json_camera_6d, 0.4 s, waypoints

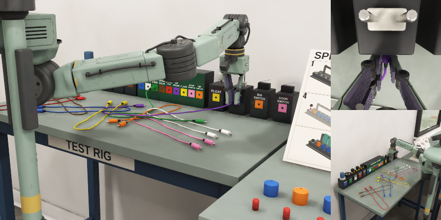R 229 -38 1408, 3 95 32, 82 16 -54, 11. Base. Camera 394, 1 -96 -26
{"arm": {"position": [0.229, -0.038, 1.408], "rotation": [0.566, -0.276, 0.777, 0.824, 0.158, -0.545], "gripper": 0.011}, "base": [0.000, 0.000, 0.000]}

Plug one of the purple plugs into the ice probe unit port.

{"arm": {"position": [0.228, -0.039, 1.409], "rotation": [0.566, -0.275, 0.777, 0.824, 0.157, -0.545], "gripper": 0.023}, "base": [0.000, 0.000, 0.000]}
